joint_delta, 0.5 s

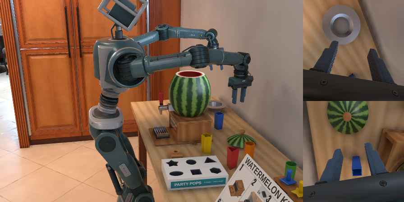R joints 105 26 -116 63 -69 80 -76, 589 -208 217, -1 0 -100, -95 -31 1, 40. L joints 106 26 -106 65 -85 80 -91, 631 202 284, 24 7 -97, 77 -62 15, 54. Torso joints 434. Base. Camera -114 -1647 750, 17 93 -33, 98 -18 -1

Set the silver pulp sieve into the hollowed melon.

R433477494399496470512500 L391493488461474423277500
